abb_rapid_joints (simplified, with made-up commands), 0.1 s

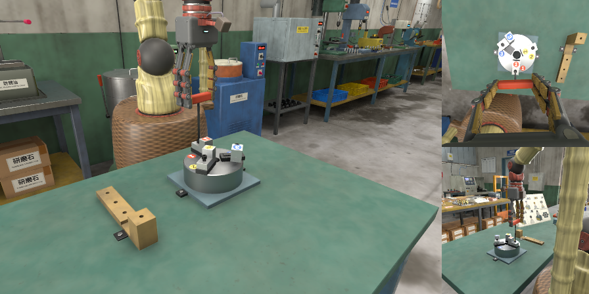R joints -9 -18 30 112 0 56 158, 414 62 215, 0 0 -100, 52 -85 0, 79. Torso joints 154. Camera 1087 -90 388, -87 28 -41, 30 96 2
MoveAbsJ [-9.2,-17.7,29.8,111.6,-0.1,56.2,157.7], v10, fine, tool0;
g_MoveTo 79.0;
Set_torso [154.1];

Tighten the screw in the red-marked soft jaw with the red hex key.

MoveAbsJ [-9.4,-17.8,29.5,111.5,-0.2,56.7,166.5], v20, fine, tool0;
g_MoveTo 69.0;
